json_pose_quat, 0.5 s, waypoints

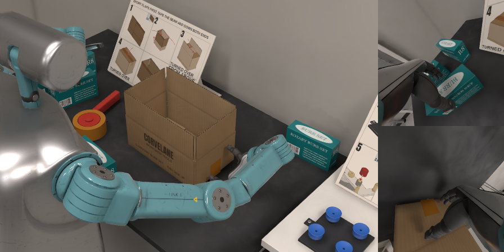R 569 -103 854, 11 95 -30, -69 -15 -71, 86, tips 15 -4 125, 21 97 125, 4 97 125. L 443 541 886, -1 0 -100, -8 -100 0, 72, tips 15 -3 125, 21 -90 125, 4 -91 125. Base. Camera -268 -963 1984, 49 60 -64, 77 -64 0
{"right": {"position": [0.569, -0.103, 0.854], "rotation": [0.563, -0.736, 0.332, 0.178], "gripper": 0.086, "thumb": [0.015, -0.004, 0.125], "index": [0.021, 0.097, 0.125], "middle": [0.004, 0.097, 0.125]}, "left": {"position": [0.443, 0.541, 0.886], "rotation": [0.001, 0.999, -0.038, -0.003], "gripper": 0.072, "thumb": [0.015, -0.003, 0.125], "index": [0.021, -0.090, 0.125], "middle": [0.004, -0.091, 0.125]}, "base": [0.000, 0.000, 0.000]}

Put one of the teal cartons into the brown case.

{"right": {"rotation": [0.562, -0.736, 0.332, 0.179], "gripper": 0.087, "middle": [0.004, 0.098, 0.125]}, "left": {"position": [0.443, 0.541, 0.868], "rotation": [0.001, 0.999, -0.038, -0.002], "gripper": 0.065, "thumb": [0.015, -0.008, 0.125], "index": [0.021, -0.084, 0.125], "middle": [0.004, -0.085, 0.125]}}
